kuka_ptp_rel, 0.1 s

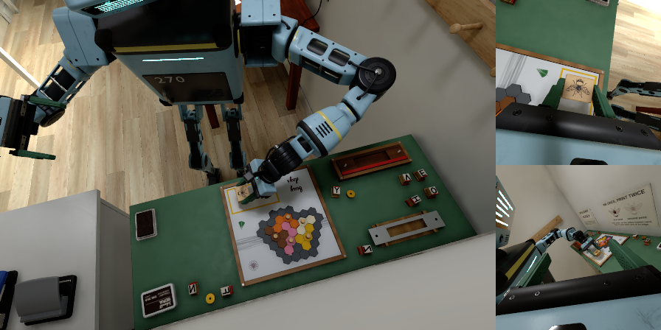R joints 45 52 9 120 -51 69 -13, 397 -236 381, 17 98 -7, 91 -18 -38, 110. L joints 101 64 -102 119 -86 37 -27, 436 179 65, 17 -61 -77, -96 -28 0, 50. Torso joints 459. Base. Camera 727 242 847, -45 -5 -89, -1 100 -6

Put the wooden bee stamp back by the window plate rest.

L: PTP_REL {A1 0.28, A2 2.86, A3 -0.03, A4 1.61, A5 -4.20, A6 -0.76, A7 6.36}
L: GRIP(40.2)
